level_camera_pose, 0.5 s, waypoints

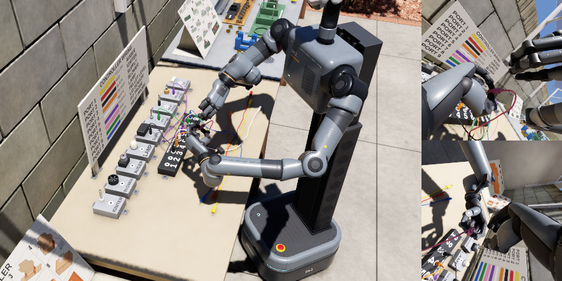R 6 1057 1344, -60 79 13, -21 0 -98, 25, tips 17 26 123, 25 68 125, 6 67 124, -13 40 67. L -8 1136 1354, 23 -3 97, 95 23 -21, 0, tips 16 -34 107, 25 -56 109, 6 -45 64, -14 -42 57. Base. Camera 1361, 2 66 75, 100 -3 0
R501764586440579513479500402025t500500500i500500500m500500500r500500500 L498784588523497597595523479000t500500500i500500500m500500500r500500500 B500500500

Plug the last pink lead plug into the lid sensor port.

R502780586440579513478500402026r500500499 Lt505490496i499510493m500500501
